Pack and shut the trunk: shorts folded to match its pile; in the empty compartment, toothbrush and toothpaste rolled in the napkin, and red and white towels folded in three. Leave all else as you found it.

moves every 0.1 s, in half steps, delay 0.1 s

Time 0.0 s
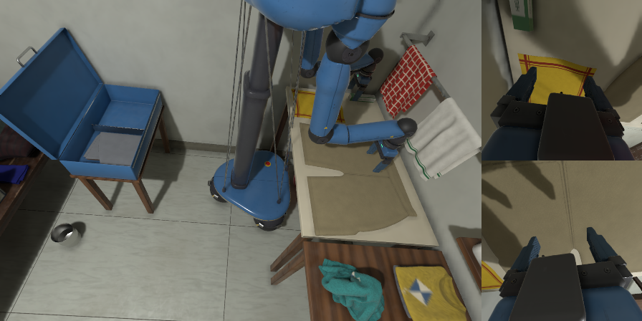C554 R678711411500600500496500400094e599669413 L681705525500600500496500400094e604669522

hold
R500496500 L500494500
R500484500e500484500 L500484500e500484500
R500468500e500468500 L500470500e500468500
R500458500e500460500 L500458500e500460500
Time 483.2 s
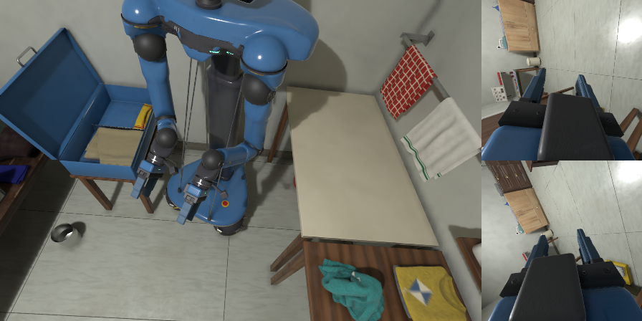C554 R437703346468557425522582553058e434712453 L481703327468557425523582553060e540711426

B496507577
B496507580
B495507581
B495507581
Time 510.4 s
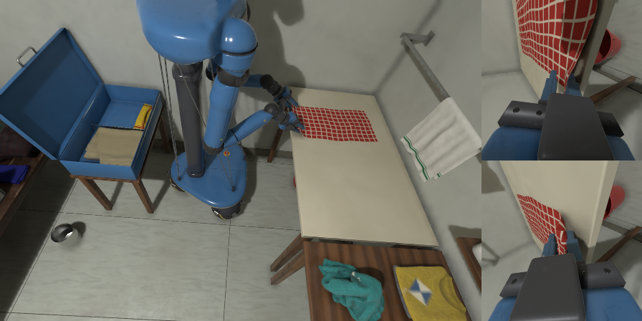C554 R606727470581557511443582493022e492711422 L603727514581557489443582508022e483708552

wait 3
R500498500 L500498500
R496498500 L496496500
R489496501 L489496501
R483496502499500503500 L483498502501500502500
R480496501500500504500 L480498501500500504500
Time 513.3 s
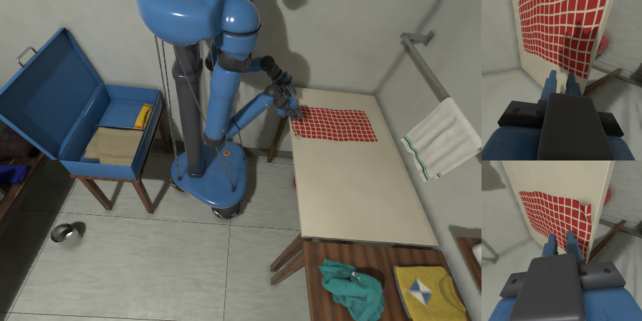C554 R597704471574567510434574491022e493693422 L594704514574567490434574509022e483690553

R500460500e500460500 L500460500e500460500
R500462500e500460500 L500462500e498460501
R500462500e497460499 L500464500e498458501
R500472500e496458497 L498472501e495458503
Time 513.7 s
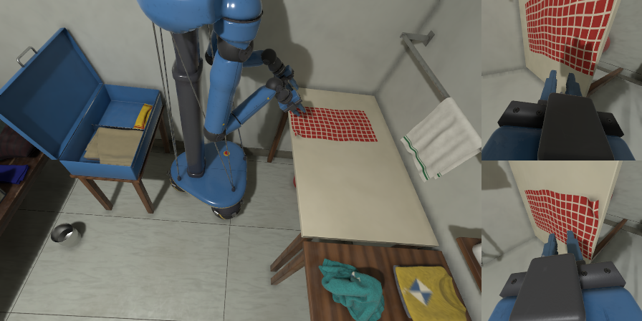C554 R597696471574567510434574491022e493686422 L594696514574567489434574509022e483683553

R500484500e496472497 L498484501e496472502
hold
hold
R500500500
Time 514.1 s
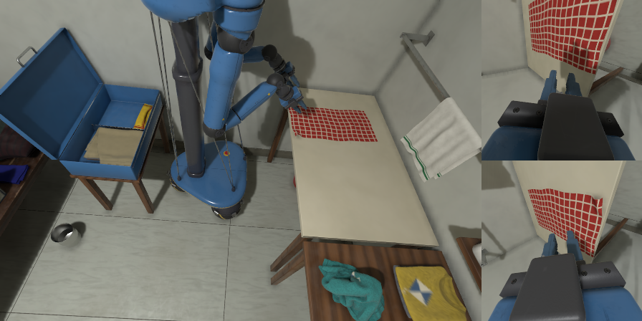C554 R597692471574567510434575491022e492681422 L594693514574567490434574509022e482677553

hold
R500498500500500500518 L500498500500500500518
R511506499499502507500 L513506498501498506500
R530516501500508518500 L533516499502496517500
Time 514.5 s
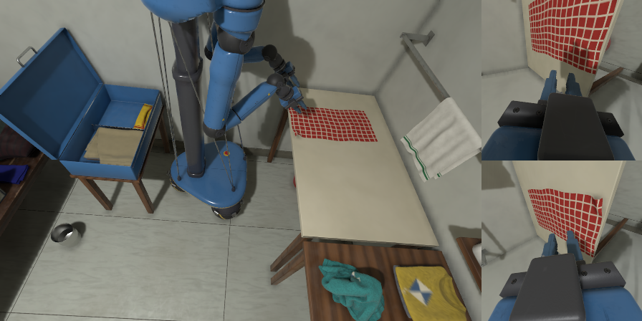C554 R598693471572568509432573491022e494681423 L595693514572568490432573509022e484678552

R543522501499510525500 L547522499504494525500
R545524500498510528500 L551524499503494528500
R543522501500512527500 L548522498502494526500
R541520502499512525500 L545520500502494526500
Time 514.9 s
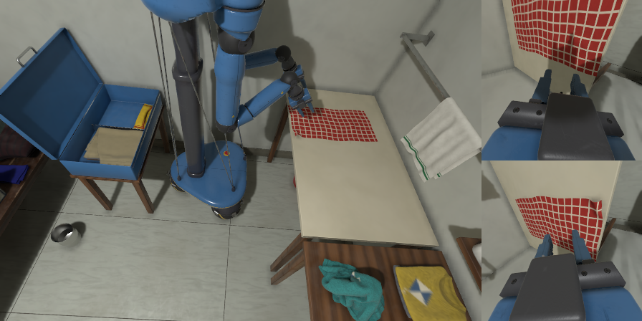C554 R608698471558581504419558497040e509683433 L606698514558581494419558507040e503682543

R538518501497510526500 L542518499502494526500
R540518500498510528500 L545518500504492525500
R540524500500508527500 L544524498503494528500
R538530501500504527500 L541530497501498529500
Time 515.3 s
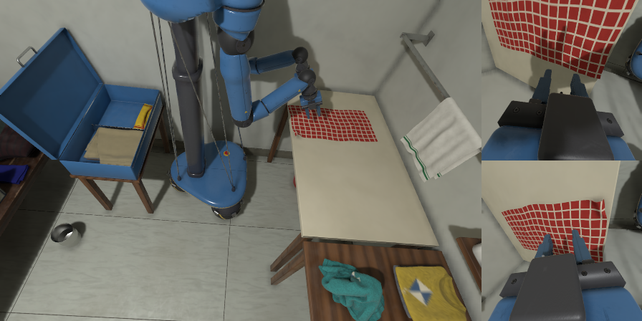C554 R616702471543590499410543502040e522681439 L615702514543590498410543504040e517682538

R538532501500502527500 L538532499502500526500
R536532500501500529500 L538532499502500526500
R533532499503500528500 L538532499501500529500
R536530500502500526500 L535530498501500529500
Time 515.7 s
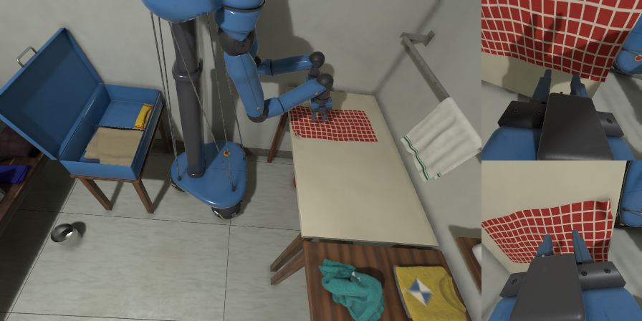C554 R625711471519598500402519504040e541675445 L625711513520598499402520504040e539678533

R538530499500500527500 L538530499500500527500
R536530500501500529500 L538530499500500527500
R527522500501500520500 L527522500501500520500
hold
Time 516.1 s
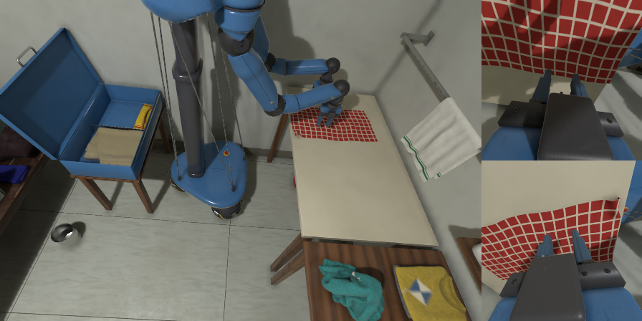C554 R633718471500600500400500504040e556667448 L632717513500600500400500504040e555670530

hold
R495496498502500499500
R497498499
L502500499
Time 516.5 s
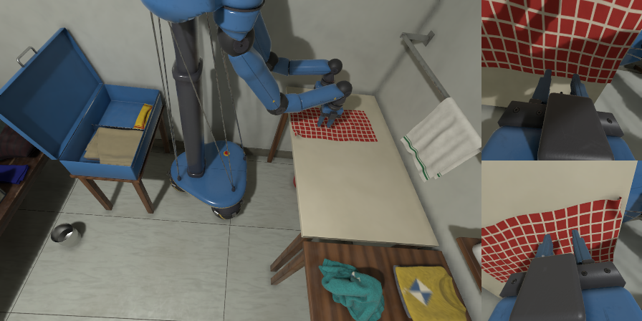C554 R632717471500600500400500504040e557667447 L632717513500600500400500504040e555670530

R503512501 L504512498
R503526501 L504526500500498500500
R502534499500498500500 L504534500
R504536498 L504534498500496500500
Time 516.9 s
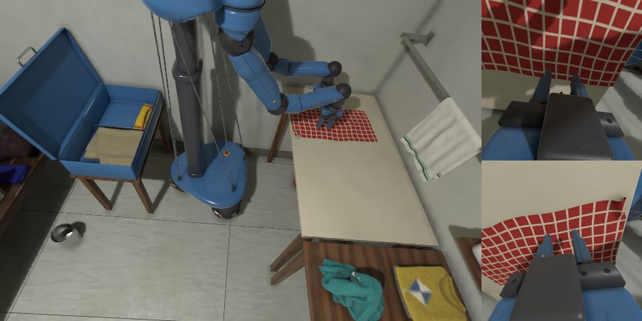C554 R633721471500600501400500503040e557667447 L633721513500600500400500503040e555670530

R504536498500498500500 L504534498
R504536498 L504536498500498500500
R502526499 L503528501500498500500
R500514500 L502516499
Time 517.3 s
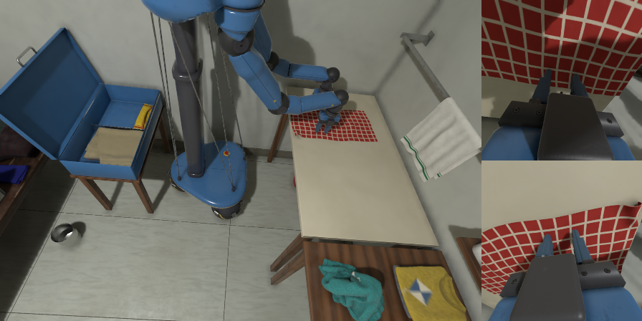C554 R634730471499600500400499502040e558666447 L634730513500600500400500501040e556670530

R500508500 L500508500
R500506500 L498506501
R500506500 L498506501
R500506500 L500506500
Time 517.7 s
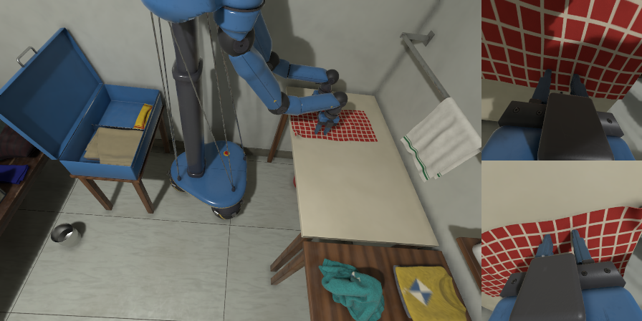C554 R634732471499600500400499502040e558666447 L634732513500600500400500500040e556670530

R500504500 L500504500
L500502500
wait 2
R500502500500500500497 L500502500500500500497
hold
